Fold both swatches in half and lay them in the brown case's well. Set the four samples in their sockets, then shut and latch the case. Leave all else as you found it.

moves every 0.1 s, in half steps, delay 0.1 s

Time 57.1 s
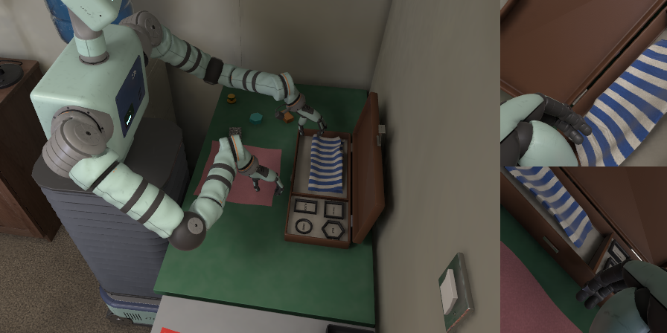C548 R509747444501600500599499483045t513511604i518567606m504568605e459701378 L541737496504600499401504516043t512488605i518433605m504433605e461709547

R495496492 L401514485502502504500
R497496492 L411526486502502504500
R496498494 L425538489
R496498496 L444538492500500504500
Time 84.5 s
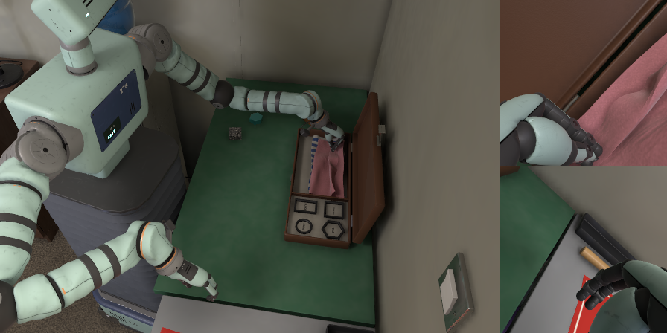C548 R467726354500600500592500461045t513511604i518568605m503568605e390661316 L568751492505600500401505515000t511460604i518462604m502463605e474711519

L522496498m502508495
L516488499
L508474501
L498458511
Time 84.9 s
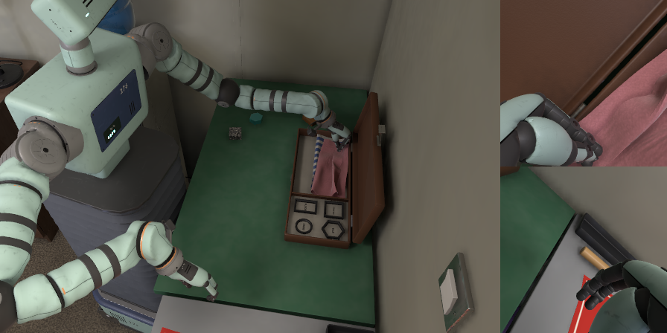C548 R467726354500600500592500461045t513511604i518568605m503568605e390661316 L573750492504600499401505515000t511460604i518461604m503462605e477709518

L487446521m501509494
L479438532
L476436539
L480446534t501503500i500497501m500496500
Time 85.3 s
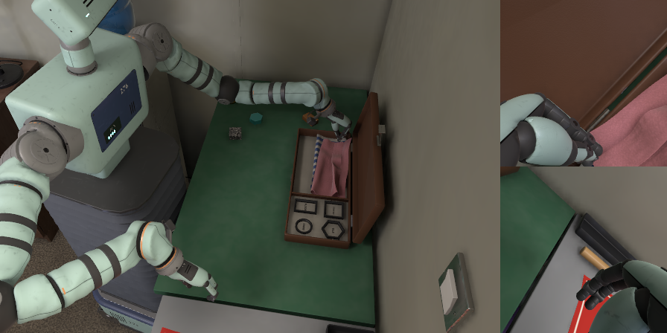C548 R467726354500600500592500461045t513511604i518568605m503568605e390661316 L570738497505600499401505515000t511460604i518461604m504462605e475709524

L484462525
L492478512
Lt501499499i500503499m499500500
L498496502t501500499i500502499m499500500
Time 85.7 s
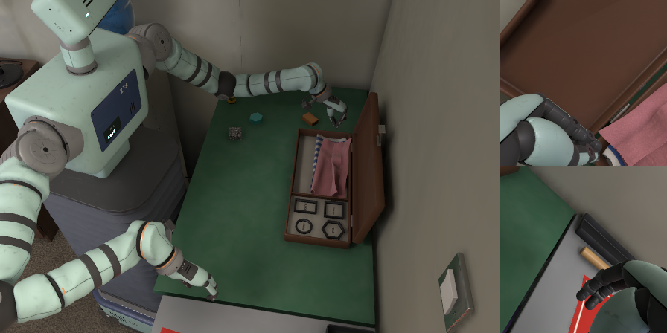C548 R467726354500600500592500461045t513511604i518568605m503568605e390661316 L567731501505600499401505515000t512462604i518457606m504459605e475708526

Lt500499499i500502499
Li499502499
Lt501498499i499503499
L493504493t501499500i500501500m500499501
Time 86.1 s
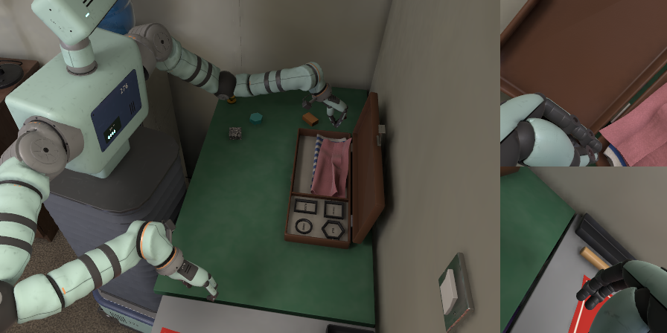C548 R467726354500600500592500461045t513511604i518568605m503568605e390661316 L567731502505600499401505515000t511462603i519457605m503459605e475708526

L480518479500500502500t500505501i501497501m500495501
L467532465t500511501i501491501m500490501
L460544456501500504500t500512501i501488501m500489501
L465548462501500504500i499493499m500493500
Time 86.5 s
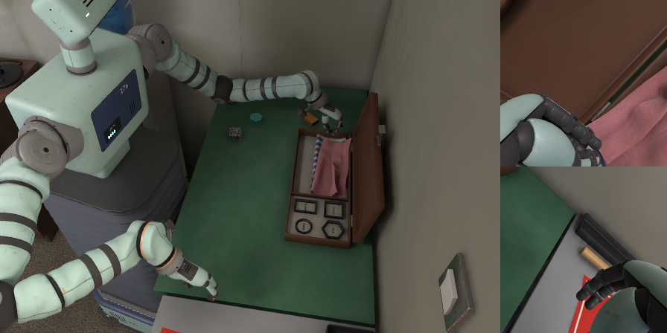C548 R467726354500600500592500461045t513511604i518568605m503568605e390661316 L561739495503600499401503515007t511470604i520450607m503451606e470713524

L480548477i499497499
L490542492t501501500i499500499
L496530499m501500500
L498520500i499501500
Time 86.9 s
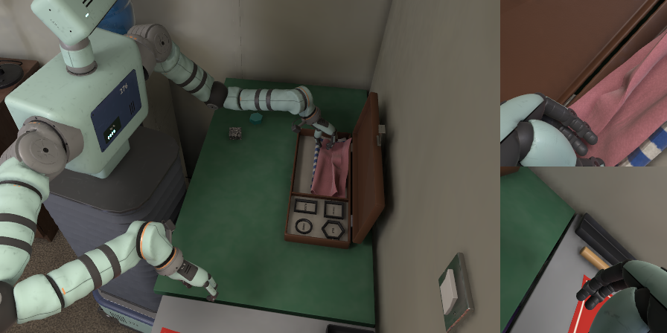C548 R467726354500600500592500461045t513511604i518568605m503568605e390661316 L559748491502600500401502515013t512474604i519448605m503448606e467716522

L498518500
L498512500
L498504500
hold
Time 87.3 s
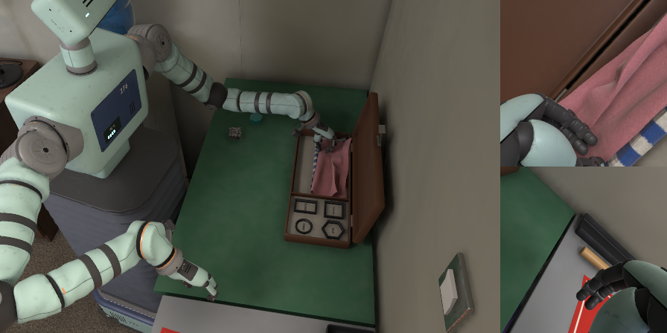C548 R467726354500600500592500461045t513511604i518568605m503568605e390661316 L559751491502600499401502515012t512473604i518448606m503448606e466716522

hold
Lt500501501
Lm500501499
hold
L494498503
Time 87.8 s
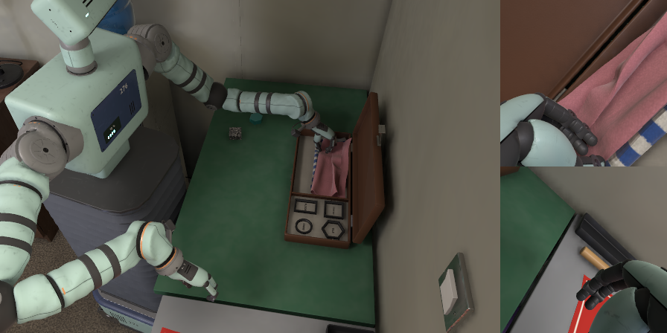C548 R467726354500600500592500461045t513511604i518568605m503568605e390661316 L559751491502600500401502515011t513472605i518448606m504449605e466716522

L485498505t500502500
L476498504m500499500
L474498505500500500500
L474498505
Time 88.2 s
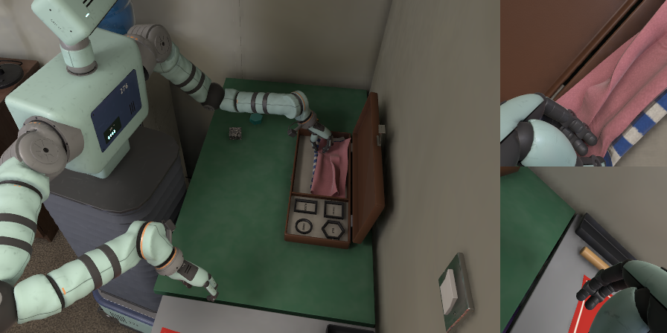C548 R467726354500600500592500461045t513511604i518568605m503568605e390661316 L554751492502600500401502515013t513473605i518448606m504448605e463718523

L474496505t500499500
L478490504t500499500
L488476502
L497460505
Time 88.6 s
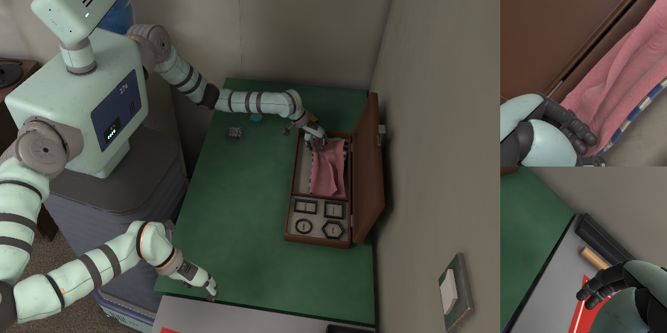C548 R467726354500600500592500461045t513511604i518568605m503568605e390661316 L550749493502600500401502515012t513473605i518448606m503448605e460719525

L506444509
L508442513
L508450511
L505466507
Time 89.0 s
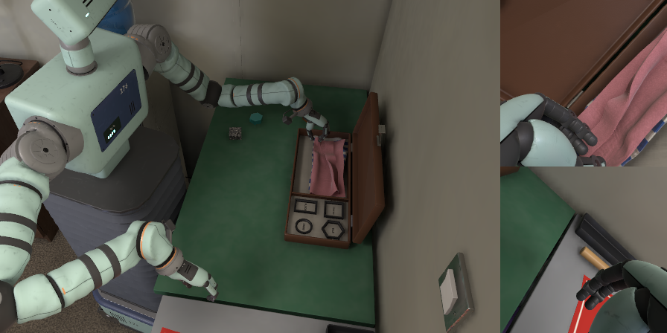C548 R467726354500600500592500461045t513511604i518568605m503568605e390661316 L552738495502600500401502515012t513473605i518448606m503448605e463717526

hold
L500494502
hold
hold
L503500485502494498500t500506500i500495500m500495501
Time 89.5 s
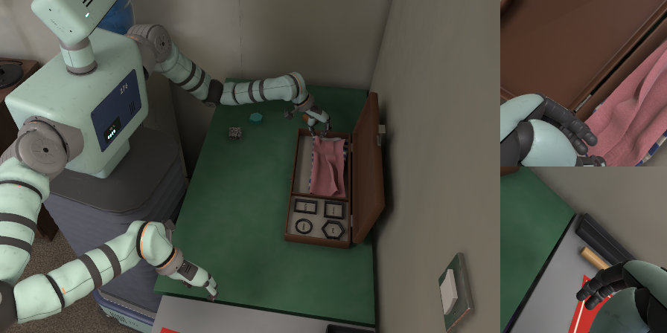C548 R467726354500600500592500461045t513511604i518568605m503568605e390661316 L553736495502600500401502515012t513473605i518448606m503448605e464716526

L509502470501490496500t500511500i500489500m500489501
L512502463499488494500t500512500i500488500m500488500
L513502459499486492500
L513502459501484492500
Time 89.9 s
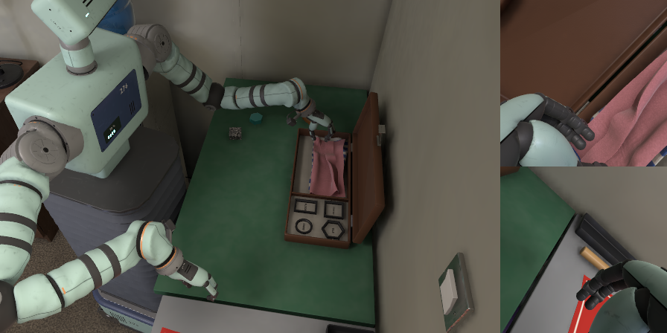C548 R467726354500600500592500461045t513511604i518568605m503568605e391661316 L555737489505600500400505508033t513483605i518438606m503437605e466717519

L511502461501484492500
L511502461499486492500
L511506461499486494500
L511510468501488494500
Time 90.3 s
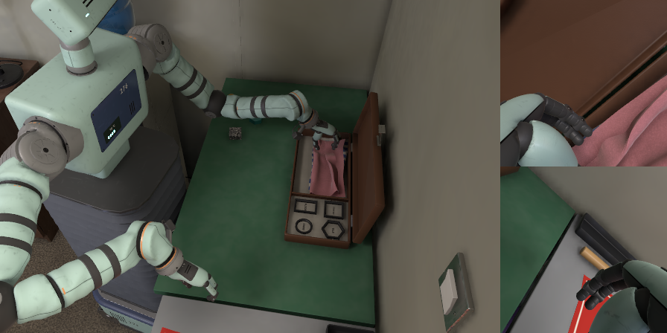C548 R467726354500600500592500461045t513511604i518568605m503568605e390661316 L558738480511599501401511496037t513485605i518436606m503435605e467718510

L508514474501490494500
L505516485
L505520491
L503522495
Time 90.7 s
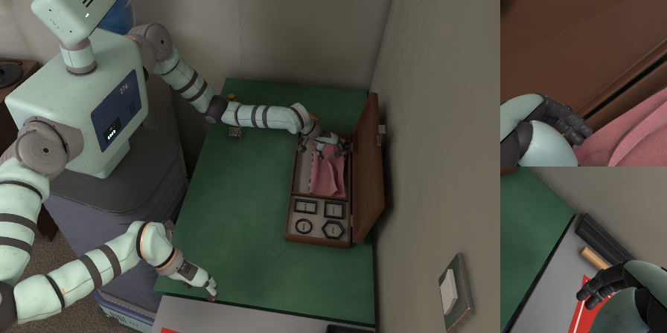C548 R467726354500600500592500461045t513511604i518568605m503568605e390661316 L561742474513599502401513490037t513486605i518436606m503435605e468718507

L502522498
L500522498
L500520498
hold
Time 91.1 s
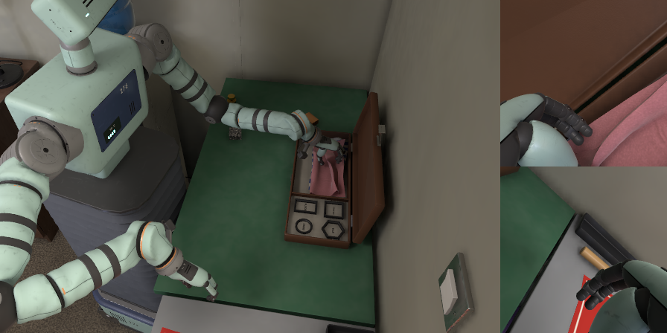C548 R467726354500600500592500461045t513511604i518568605m503568605e390661316 L561748473513599502401513490037t513486605i518436606m503435605e468718507

L498500500
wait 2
Lt500496500i500503500m500503500
Lt500494500i500506500m500505500
Lt500494500
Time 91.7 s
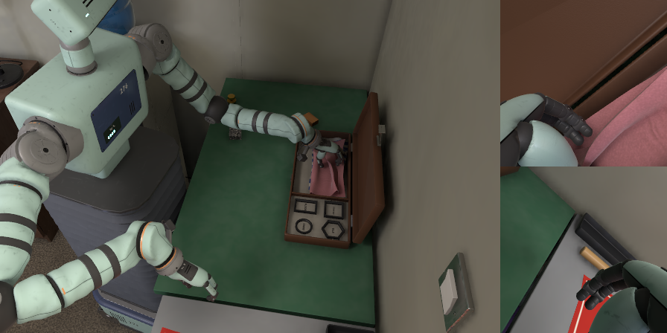C548 R467726354500600500592500461045t513511604i518568605m503568605e390661316 L561749473513599502401514490034t513484605i518437606m503437605e468718507

Lt500495500i500506500m500505500
Lt500495500i500506500m500505500
Lt500496500i500506500m500505500
Lt500496500i500506500m500505500
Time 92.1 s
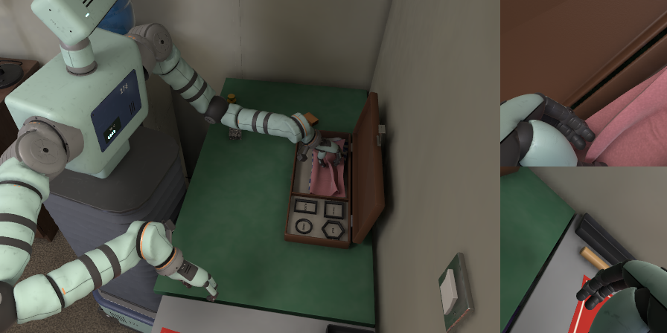C548 R467726354500600500592500461045t513511604i518568605m503568605e390661316 L561749473513599502401513490021t513477605i518445606m503443605e468718507

Lt500496500i500506500m500505500
Lt500495500i500506500m500505500
Lt500495500i500507500m500505500
Lt500495500i500507500m500505500
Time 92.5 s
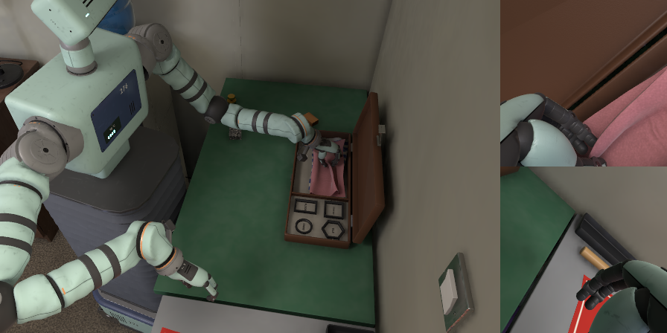C548 R467726354500600500592500461045t513511604i518568605m503568605e390661316 L561749473513599502401513490010t513473605i518452606m504449605e468718507

Lt500495500i500507499m500505500
Lt499495500i500507498m500505500
Lt499494500m500505500
Lt500493500m500505500
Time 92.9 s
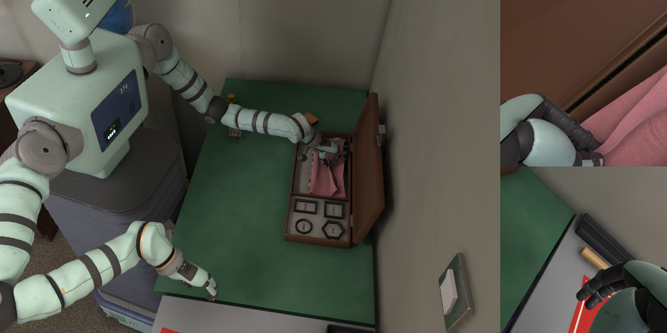C548 R467726354500600500592500461045t513511604i518568605m503568605e390661316 L561749473513599502401514490000t513469605i518458606m504455605e468718507

Lt500492499m500506500
Lt501495498i499503499m500505499
Lt502482495i498510497m500506497
Lt503472489i498516492m501509494
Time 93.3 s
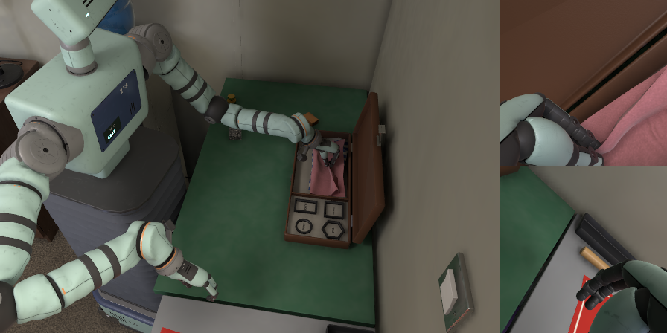C548 R467726354500600500592500461045t513511604i518568605m503568605e390661316 L561749473513599502401513490000t512468606i518457606m503458607e468718507

Lt504464484i497521489m501511493
L498496502
L498488502499504496500
L496480503498510490500
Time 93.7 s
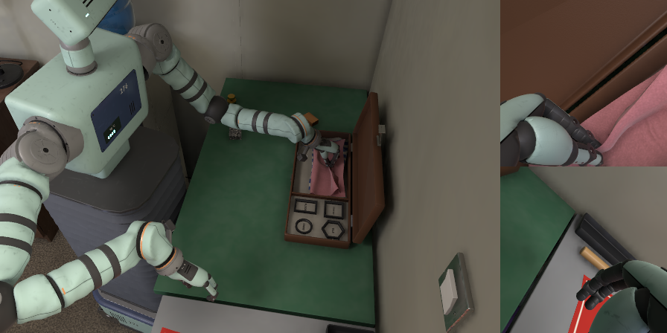C548 R467726354500600500592500461045t513511604i518568605m503568605e390661316 L561749473514599502401514490000t513466606i519457606m505456607e467718507

L491474504499516484500i496521489
L486468502498520480500
L482466503498522478500
L481466505498522480500
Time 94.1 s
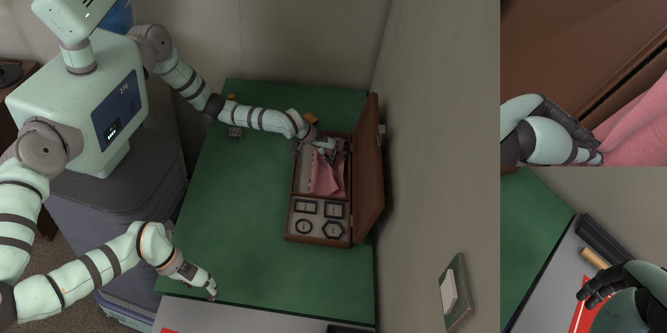C548 R467726354500600500592500461045t513511604i518568605m503568605e390661316 L560743473526596499404526503000t513466606i519458606m505456607e463720516

L485474505499518484500
L489482504500512488500e493496532
L494490501499506494500
hold
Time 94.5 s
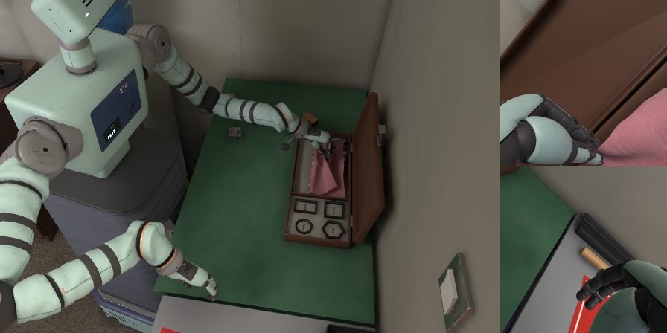C548 R467726354500600500592500461045t513511604i518568605m503568605e390661316 L557738474537593495408537514000t513466606i519458606m505456607e460719523

hold
hold
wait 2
L502492502501496504500
L506484499500490510500
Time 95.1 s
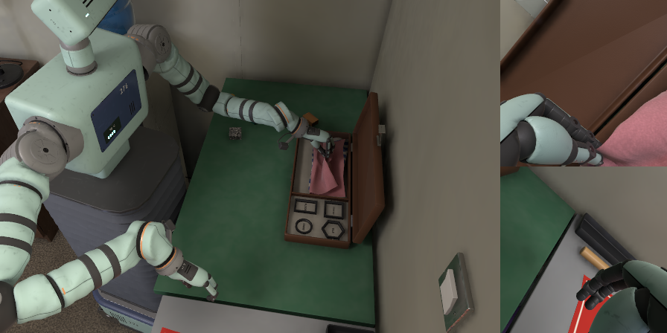C548 R467726354500600500592500461045t513511604i518568605m503568605e390661316 L557738474536593494408537514000t513466606i519458606m505456607e461719522

L509480496501484516500
L515480495502480520500
L521486494500478520500
L526492495502480520500
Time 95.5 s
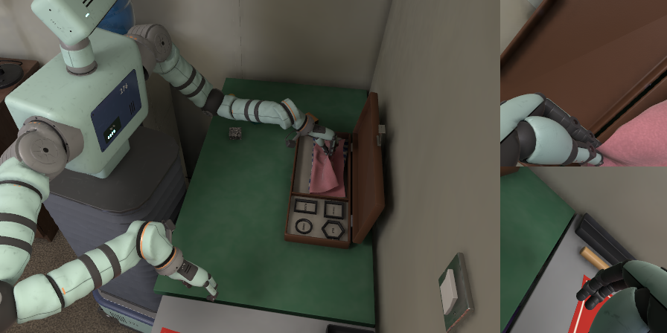C548 R467726354500600500592500461045t513511604i518568605m503568605e391661316 L560735473524597499403524502000t513466606i519458606m505456607e468717512

L520496497501484516500
L512498498502488510500
L504498501501494504500
L500496500
